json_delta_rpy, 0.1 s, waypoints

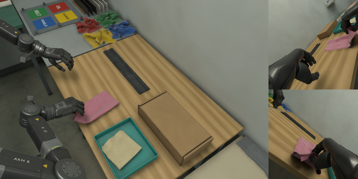R 380 -49 60, 42 3 -91, 90 7 42, 0, tips 14 42 122, 19 56 126, 5 55 124, -12 50 122, -27 52 109. L 429 205 97, 32 -26 -91, -70 58 -41, 28, tips 15 -25 124, 21 -68 126, 4 -69 125, -13 -69 122, -28 -71 109. Base. Camera 298 -649 841, 36 55 -76, 84 -54 0

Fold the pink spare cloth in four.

{"right": {"position": {"x": 13.4, "y": -0.1, "z": 15.1}, "rotation": {"roll": -0.6, "pitch": 5.7, "yaw": 0.2}, "thumb": {"thumb_x": 4.3, "thumb_y": 24.2, "thumb_z": -12.1}, "index": {"index_x": 0.8, "index_y": -16.4, "index_z": -7.5}, "middle": {"middle_x": -0.4, "middle_y": -5.5, "middle_z": -2.4}, "ring": {"ring_x": 0.0, "ring_y": 0.8, "ring_z": 0.0}, "little": {"little_x": -0.1, "little_y": 0.9, "little_z": 0.0}}, "left": {"position": {"x": 0.6, "y": -0.3, "z": -0.2}, "rotation": {"roll": 0.4, "pitch": -0.2, "yaw": 0.5}, "thumb": {"thumb_x": -0.3, "thumb_y": 0.7, "thumb_z": 0.0}, "index": {"index_x": 0.0, "index_y": 0.1, "index_z": 0.0}, "middle": {"middle_x": 0.0, "middle_y": 0.1, "middle_z": 0.0}, "ring": {"ring_x": 0.0, "ring_y": -0.5, "ring_z": 0.0}, "little": {"little_x": -0.2, "little_y": -0.5, "little_z": 0.0}}}
